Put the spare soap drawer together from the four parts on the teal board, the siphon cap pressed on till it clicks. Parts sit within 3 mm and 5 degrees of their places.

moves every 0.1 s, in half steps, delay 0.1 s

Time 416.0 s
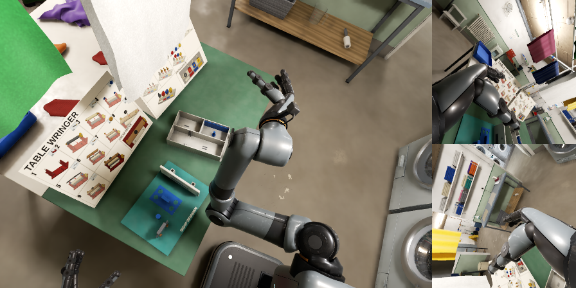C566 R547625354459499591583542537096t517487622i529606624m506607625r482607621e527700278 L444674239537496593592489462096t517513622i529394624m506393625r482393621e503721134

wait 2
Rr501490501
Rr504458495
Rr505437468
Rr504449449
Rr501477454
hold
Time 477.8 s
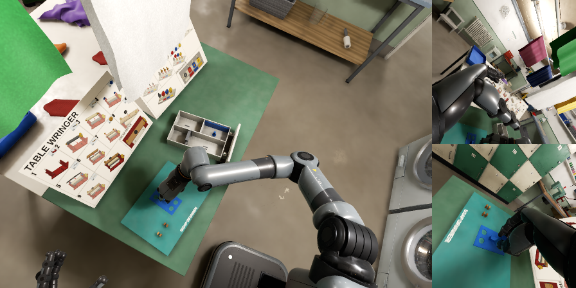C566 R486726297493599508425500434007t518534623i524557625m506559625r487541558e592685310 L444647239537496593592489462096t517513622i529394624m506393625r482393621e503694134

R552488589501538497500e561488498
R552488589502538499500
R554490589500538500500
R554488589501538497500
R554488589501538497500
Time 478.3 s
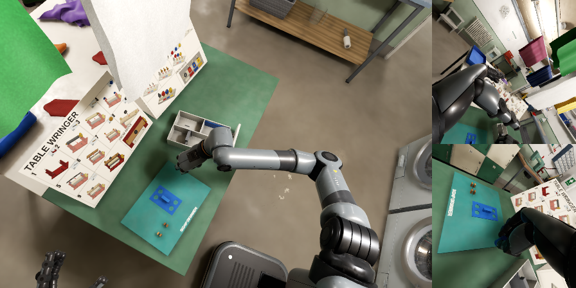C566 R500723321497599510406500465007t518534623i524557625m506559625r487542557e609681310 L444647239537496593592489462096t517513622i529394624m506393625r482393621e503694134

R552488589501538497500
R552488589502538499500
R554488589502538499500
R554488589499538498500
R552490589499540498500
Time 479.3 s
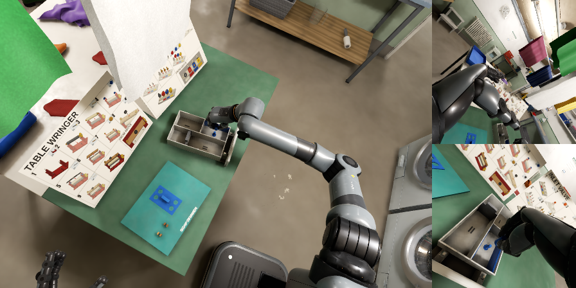C566 R526723365504600509404502529007t518534623i524557625m506559625r487542557e622678306 L444647239537496593592489462096t517513622i529394624m506393625r482393621e503694134

R500520500
R502510499
R502502499502500499500
R500500500t501525490i499486494r500501499
hold
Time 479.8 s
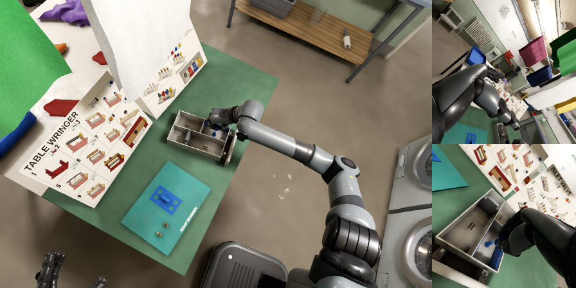C566 R526727365505599510405502530007t518534623i524557625m506559625r487542557e622680305 L444647239537496593592489462096t517513622i529394624m506393625r482393621e503694134

hold
hold
R500502500
R500506500498500501500
R500508500497500503500
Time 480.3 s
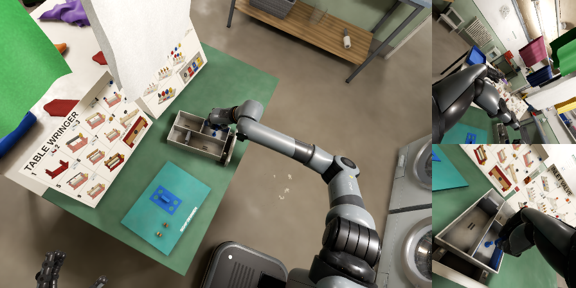C566 R526727365505599510405502530007t516534623i524557624m506559625r486543556e622680306 L444647239537496593592489462096t517513622i529394624m506393625r482393621e503694134

R499508498497498503500
R502508499497498503500
R502506499497500503500
R500508500497500503500
R500508500497500503500
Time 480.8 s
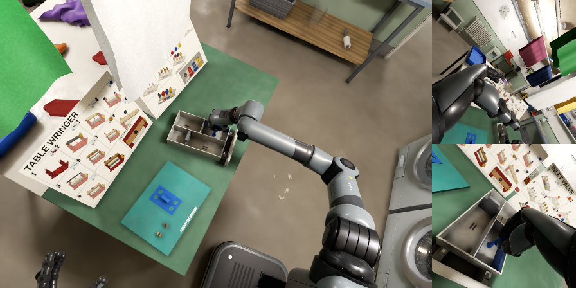C566 R526730365502600507405500530007t516534623i524557624m506559625r486543556e622681305 L444647239537496593592489462096t517513622i529394624m506393625r482393621e503694134

R500508500498500505500
R500508500498500505500
R499510498497500503500
R499512498
R500512500t504526490m500485493
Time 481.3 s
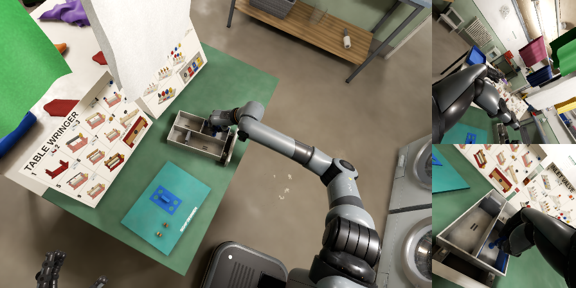C566 R526732365498600504405497530007t516534623i524557624m506559625r486543556e622682304 L444647239537496593592489462096t517513622i529394624m506393625r482393621e503694134

R500512500
R502512499
R502512499
R502512499
R500512500
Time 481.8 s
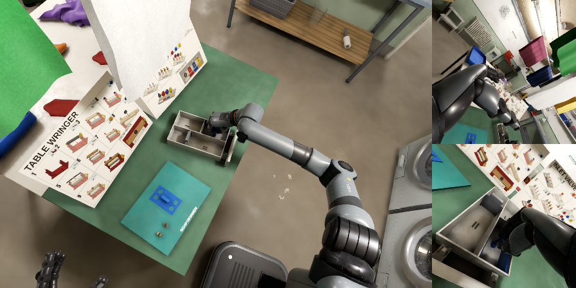C566 R526735365498600504405497530007t517534623i524557624m506559625r486543556e621683303 L444647239537496593592489462096t517513622i529394624m506393625r482393621e503694134

R500512500
R500510500
R500510500
R500510500
R499512498
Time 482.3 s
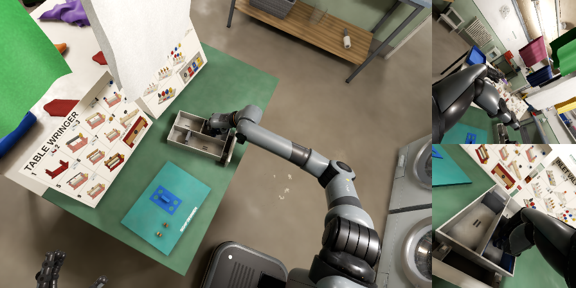C566 R526738365499600504405497530007t517534623i524557624m506559625r486543556e620684303 L444647239537496593592489462096t517513622i529394624m506393625r482393621e503694134

R499512498
R500512500
R502514499
R502518499
R502522499
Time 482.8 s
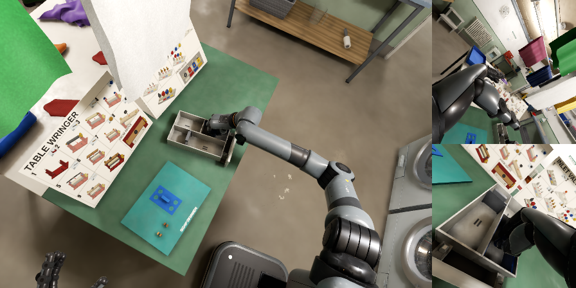C566 R525740365498600505405497530007t517534623i524556624m506558625r486543556e620685303 L444647239537496593592489462096t517513622i529394624m506393625r482393621e503694134

hold
R501502502
hold
R500504500
R502504499500500500500
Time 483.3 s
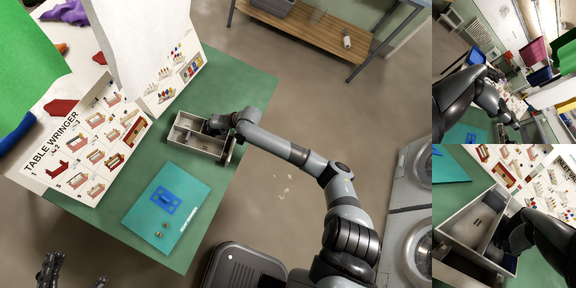C566 R525740365498600504405497530007t517534623i524556624m506558625r486543556e620685303 L444647239537496593592489462096t517513622i529394624m506393625r482393621e503694134

hold
hold
R501500497
R503498497
R502496499t503526489i499488495m500485492
hold
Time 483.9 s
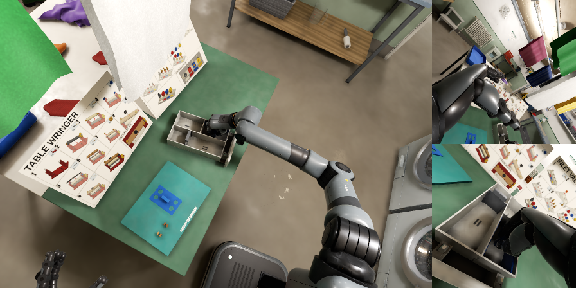C566 R525740365498600505405497530007t517534623i524556624m506558625r486543556e620684303 L444647239537496593592489462096t517513622i529394624m506393625r482393621e503694134

R500494500
hold
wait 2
R499498498
R499500498t502520493i499491497m500489495
Rt501507498i500497499m500496498
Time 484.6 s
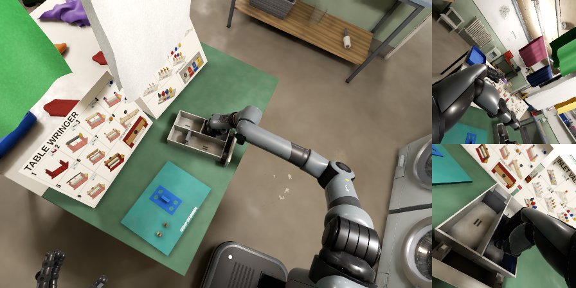C566 R526740365498600504405497530007t517534623i524556624m506558625r486543556e620684303 L444647239537496593592489462096t517513622i529394624m506393625r482393621e503694134

R500500500t500499500i500501500m500501500
Rt500499500m500501500
Rt500499500i500501500m500502500
Rt500498500i500502500m500502500
Rt500496500i501506500m500506500r500499502
Rt500495500i501507500r500499505
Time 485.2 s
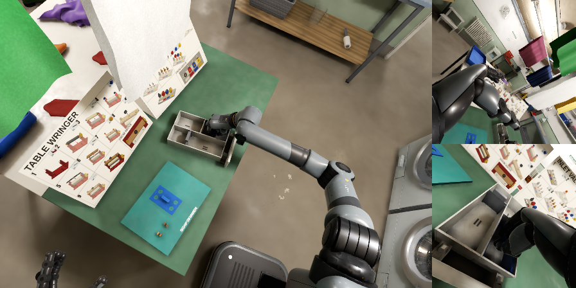C566 R525740365498600504405497530013t517531624i525559625m506561625r486543556e620684303 L444647239537496593592489462096t517513622i529394624m506393625r482393621e503694134

Rt500498500r500499505
Ri500502500m500500499r500499505
R500496500t500499500i500502500m500502499r500499505
R500482500t500497500i500503500m500503500r500499505
R499464498500498500500
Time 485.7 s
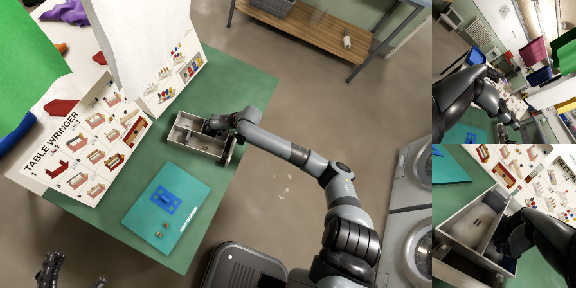C566 R526740365498600504405497530022t517527624i525566625m506566624r487541563e620684303 L444647239537496593592489462096t517513622i529394624m506393625r482393621e503694134

R496444489500494500500i500502500
R489432476504490499500
R476440456507480497500
R465458436509470496500
R460480425509464496500
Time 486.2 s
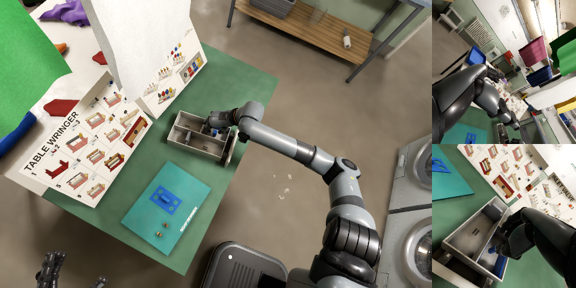C566 R523726360499600507402497521028t517524624i526569625m506569625r487541567e623680305 L444647239537496593592489462096t517513622i529394624m506393625r482393621e503694134

R458496424510464498500
R458502424511464500500
R460504423511464500500
R460506423511464502500
R460508423511464502500
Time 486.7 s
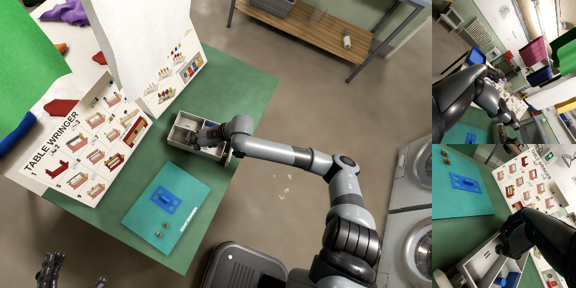C566 R512724340497599517401499488028t517524624i526569625m506569625r487541567e621679306 L444647239537496593592489462096t517513622i529394624m506393625r482393621e503694134

R460508423511464502500
R462506425512464504500
R461506423510462505500
R462506425510464505500
R460506425511464506500
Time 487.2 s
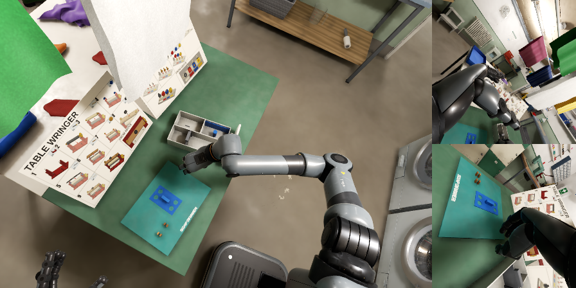C566 R501726319487596525411499455028t517524624i526569625m506569625r487541567e616680308 L444647239537496593592489462096t517513622i529394624m506393625r482393621e503694134

R460506425509464507500
R460506425507464508500
R462508425507464508500e463518499
R464508430507466508500
R470506439507470508500
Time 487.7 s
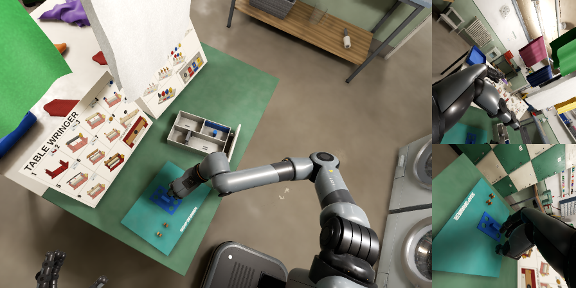C566 R490728299472592527431500428028t517524624i526569625m506569625r487541567e607683309 L444647239537496593592489462096t517513622i529394624m506393625r482393621e503694134

R479502457505478507500
R487502473501486504500
R492502486
R496500495500498500500
R499500498
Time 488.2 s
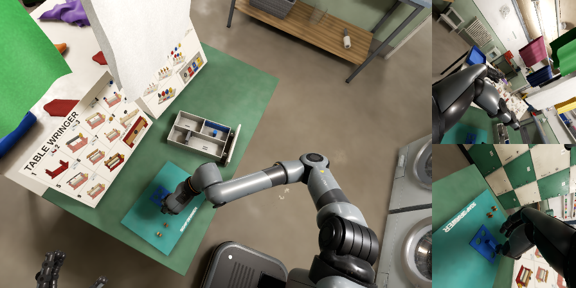C566 R485729289463590525445500417028t517524624i526569625m506569625r487541567e601685309 L444647239537496593592489462096t517513622i529394624m506393625r482393621e503694134

hold
hold
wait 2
R496508501
R493520503501500502500
R488534507
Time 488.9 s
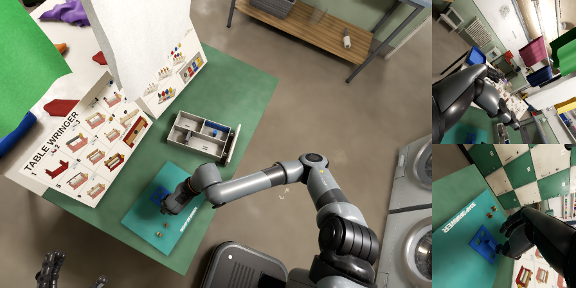C566 R484729288464590525445501417028t517524624i526569625m506569625r487541567e601685309 L444647239537496593592489462096t517513622i529394624m506393625r482393621e503694134

R484542508
R482544509498502501500
R483542511t500504500i500498500m500497500
R487534510t500506500i500495500m500494500
R491524505
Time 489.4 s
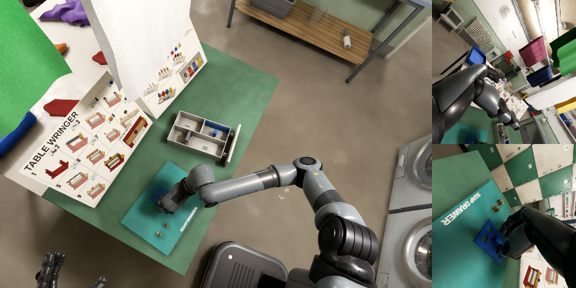C566 R480740291463590525444500417027t517525624i525569625m506568625r487541567e597688307 L444647239537496593592489462096t517513622i529394624m506393625r482393621e503694134

R494512502t500505500i500495500m500494500
R498504501t500504500i500495500m500494500
Rt500504500i500496500m500494500
Rt500499500i500495500m500494500
Rt500499500i499495500m500499500
